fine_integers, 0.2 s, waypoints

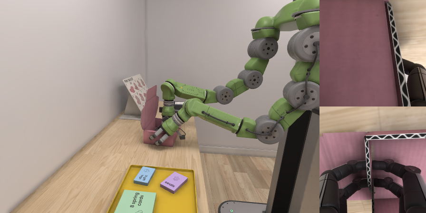R 567 -111 -3, 1 0 -100, 14 99 1, 0, tips 19 -9 127, 18 4 128, -18 6 128, -18 -7 128. L 625 92 22, 72 -1 -69, 7 100 5, 5, tips 18 10 128, 18 -11 126, -18 -11 128, -18 10 128. Base. Camera 500 915 418, 11 -96 -26, -99 -11 1
56716,-11085,-261,2227,31203,76,0,1869,-896,12749,1842,407,12764,-1842,602,12804,-1842,-664,12796,62479,9237,2226,1021,23288,274,525,1791,1023,12805,1842,-1102,12569,-1842,-1105,12786,-1842,989,12834,0,0,0

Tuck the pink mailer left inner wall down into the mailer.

56305,-11200,-1877,2244,31381,-15,0,1811,32,12278,1842,-1033,11960,-1842,-906,12008,-1842,820,12012,62322,8999,-292,1257,23134,-34,852,1784,1268,12837,1842,-1200,12564,-1842,-1336,12853,-1842,1097,12840,-12,6,3
